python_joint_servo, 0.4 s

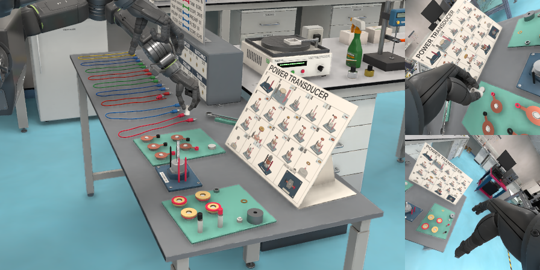R joints -2 123 27 107 111 -67 31, 463 -330 460, 0 0 -100, 100 0 0, 81, tips 13 -11 103, 20 89 104, 5 90 105, -8 34 56, -18 32 50. L joints 103 30 -118 94 66 -44 61, 600 83 164, 0 0 -100, -95 30 0, 7, tips 13 -30 104, 19 -48 105, 5 -51 106, -8 -35 48, -18 -35 43. Torso joints 784. Base. Camera 359 -1416 753, 17 89 -41, 98 -18 2
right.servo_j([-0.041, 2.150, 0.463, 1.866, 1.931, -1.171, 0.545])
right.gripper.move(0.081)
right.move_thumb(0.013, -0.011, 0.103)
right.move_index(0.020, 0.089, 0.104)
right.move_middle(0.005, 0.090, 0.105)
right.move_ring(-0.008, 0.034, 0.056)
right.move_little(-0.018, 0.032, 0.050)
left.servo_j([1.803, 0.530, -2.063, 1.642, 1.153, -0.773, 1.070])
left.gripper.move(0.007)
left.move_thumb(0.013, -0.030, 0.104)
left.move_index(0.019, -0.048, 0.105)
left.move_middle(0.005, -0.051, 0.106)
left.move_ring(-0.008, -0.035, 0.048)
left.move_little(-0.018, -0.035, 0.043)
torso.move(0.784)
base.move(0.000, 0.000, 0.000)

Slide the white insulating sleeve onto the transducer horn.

right.servo_j([-0.040, 2.150, 0.463, 1.866, 1.931, -1.172, 0.544])
right.move_thumb(0.013, -0.010, 0.103)
left.servo_j([1.772, 0.248, -1.988, 1.630, 1.086, -0.909, 1.307])
left.gripper.move(0.000)
left.move_thumb(0.013, -0.039, 0.101)
left.move_index(0.019, -0.044, 0.104)
left.move_middle(0.005, -0.044, 0.103)
left.move_ring(-0.009, -0.035, 0.047)
